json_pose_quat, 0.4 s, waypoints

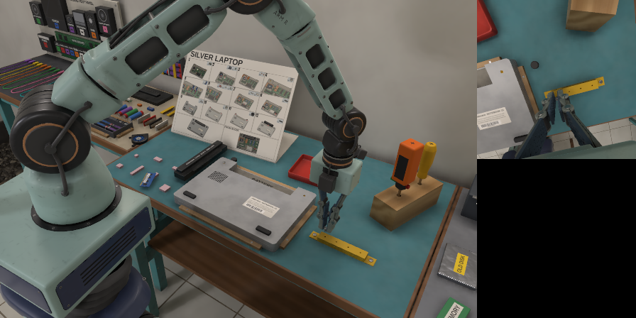R 417 -346 56, 0 0 -100, -12 -99 0, 7. Base. Camera -277 -503 709, 72 41 -56, 49 -87 -2
{"arm": {"position": [0.417, -0.346, 0.056], "rotation": [0.001, -0.998, 0.059, -0.001], "gripper": 0.007}, "base": [0.000, 0.000, 0.000]}

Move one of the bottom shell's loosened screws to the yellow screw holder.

{"arm": {"position": [0.416, -0.348, 0.045], "rotation": [0.002, -0.999, 0.055, -0.001], "gripper": 0.000}}
